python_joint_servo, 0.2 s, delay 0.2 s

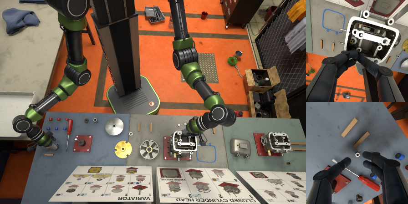R joints 67 11 82 40 -90 95, 324 -618 50, 0 0 -100, -94 -33 0, 25, tips 0 -22 145, 12 20 147, -12 20 147. L joints -11 42 67 43 -110 95, 662 38 251, 0 0 -100, -35 -94 0, 0, tips 0 9 146, 12 -7 146, -12 -9 147. Torso joints 712. Base. Camera 740 -253 1080, -34 23 -91, 48 88 4
right.servo_j([1.176, 0.197, 1.430, 0.700, -1.574, 1.652])
right.gripper.move(0.025)
right.move_thumb(0.000, -0.022, 0.145)
right.move_index(0.012, 0.020, 0.147)
right.move_middle(-0.012, 0.020, 0.147)
left.servo_j([-0.188, 0.732, 1.171, 0.742, -1.927, 1.660])
left.gripper.move(0.000)
left.move_thumb(0.000, 0.009, 0.146)
left.move_index(0.012, -0.007, 0.146)
left.move_middle(-0.012, -0.009, 0.147)
torso.move(0.712)
base.move(0.000, 0.000, 0.000)

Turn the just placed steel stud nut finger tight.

right.servo_j([1.176, 0.196, 1.431, 0.700, -1.575, 1.652])
right.gripper.move(0.026)
right.move_thumb(0.000, -0.022, 0.146)
right.move_index(0.012, 0.021, 0.147)
right.move_middle(-0.012, 0.021, 0.147)
left.servo_j([-0.185, 0.745, 1.149, 0.744, -1.947, 1.626])
left.move_thumb(0.000, -0.001, 0.142)
left.move_index(0.012, -0.002, 0.144)
left.move_middle(-0.012, -0.002, 0.144)
